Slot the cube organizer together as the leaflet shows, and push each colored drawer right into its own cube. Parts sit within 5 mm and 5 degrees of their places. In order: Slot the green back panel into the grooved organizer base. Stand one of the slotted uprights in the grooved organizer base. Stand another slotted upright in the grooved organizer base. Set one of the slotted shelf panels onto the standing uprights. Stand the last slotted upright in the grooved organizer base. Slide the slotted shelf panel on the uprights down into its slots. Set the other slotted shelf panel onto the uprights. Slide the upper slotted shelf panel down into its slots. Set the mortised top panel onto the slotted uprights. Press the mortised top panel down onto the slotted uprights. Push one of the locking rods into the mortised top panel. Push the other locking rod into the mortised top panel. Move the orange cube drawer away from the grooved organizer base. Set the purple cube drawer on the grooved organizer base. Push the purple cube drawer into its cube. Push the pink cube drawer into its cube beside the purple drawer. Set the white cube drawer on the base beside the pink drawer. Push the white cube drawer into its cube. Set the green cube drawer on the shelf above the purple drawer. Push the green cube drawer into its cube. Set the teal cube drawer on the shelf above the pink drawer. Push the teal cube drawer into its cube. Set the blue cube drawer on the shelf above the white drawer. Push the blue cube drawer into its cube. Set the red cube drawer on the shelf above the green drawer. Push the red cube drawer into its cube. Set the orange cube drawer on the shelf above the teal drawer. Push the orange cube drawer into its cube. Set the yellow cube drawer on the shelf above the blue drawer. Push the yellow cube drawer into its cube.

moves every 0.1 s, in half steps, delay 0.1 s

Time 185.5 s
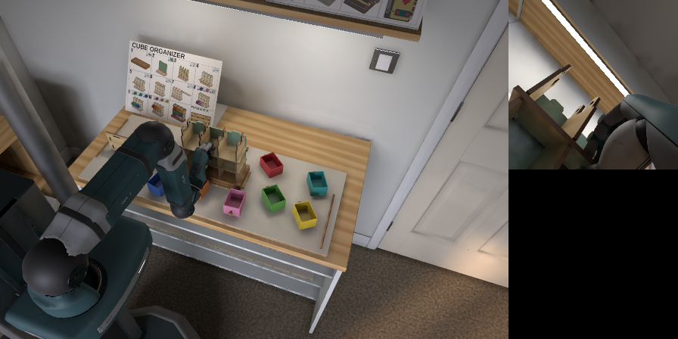C549 R473732473542524588511403521006t513515625i520536606m505536603e447660410

R473498454471498515500
R467502464456496521500
R463506476442496526500t500499500
R458510485432494528500
R459510488432494528500
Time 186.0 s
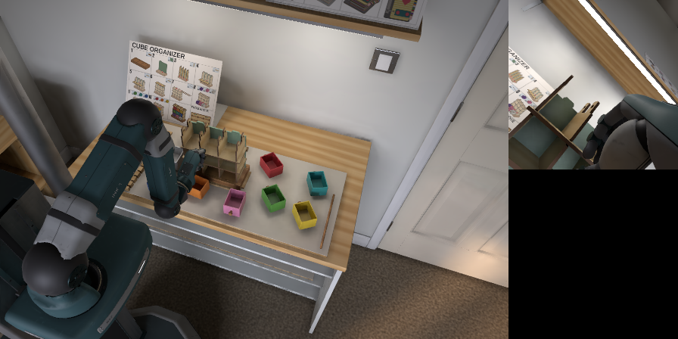C549 R463735463530567568528426561006t513515625i520536606m505536603e441632403

R472506491455496518500m500499500
hold
R498500499496500502500
hold
hold
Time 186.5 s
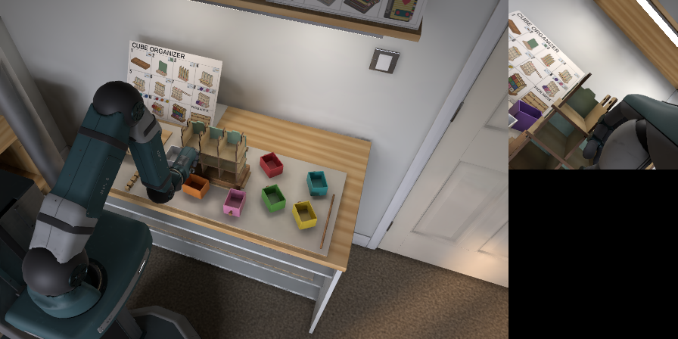C549 R459736461522581554532441574006t513515625i520536606m505535603e437622399

R500500500 B493500500
B482500500
B469500500
B457500500
B447500500
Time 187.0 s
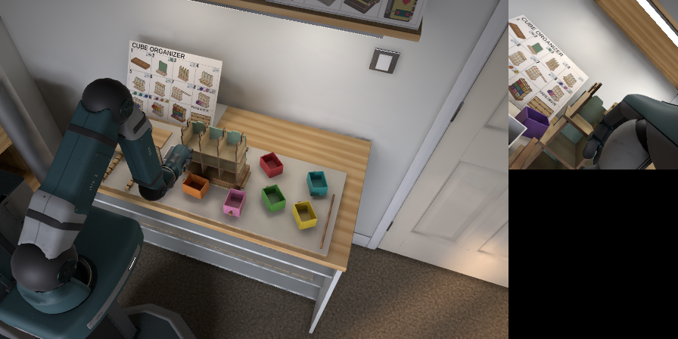C549 R448736465522581554532441574006t513514625i520536606m505535603e426623403

B441500499
B436500499
B434500499
B436500500
B440500500
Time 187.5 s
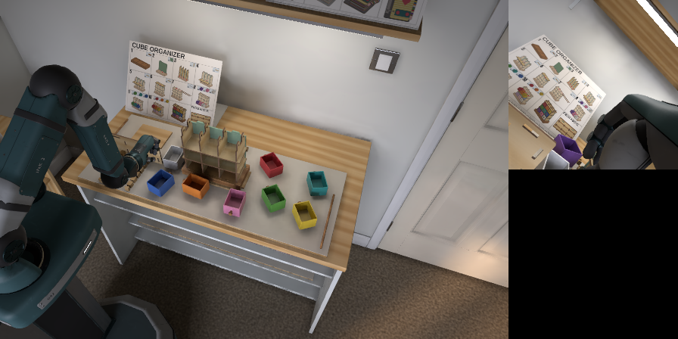C549 R420736475522581554532441574006t513514625i520536606m505535603e402623411

B447500500
B456500500
B467500500
B480500500
hold
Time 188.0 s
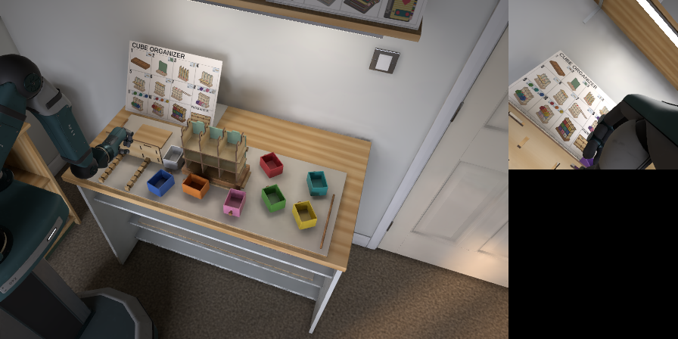C549 R397736483522581554532441574006t513514625i520536606m505535603e376623421

R503500500
hold
hold
hold
hold
